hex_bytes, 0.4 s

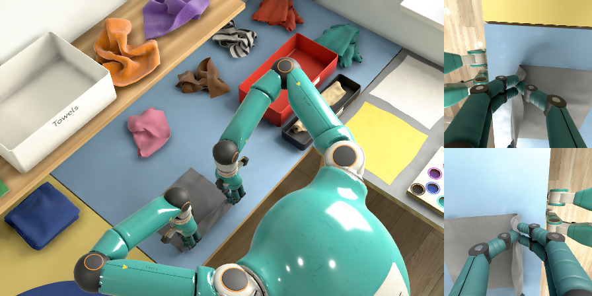R -32 1560 900, 3 100 -2, 76 -4 -65, 0, tips 0 -7 144, 12 7 146, -12 7 145. L -165 1560 754, 2 100 -2, -76 3 65, 0, tips 0 6 144, 12 -7 145, -12 -6 145. Base. Camera 1614, -3 82 57, 100 4 0

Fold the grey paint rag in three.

7FC6F6850800800800FF58008008008008008008008008007FD90A859800800800FFF800800800800800800800800800800800800
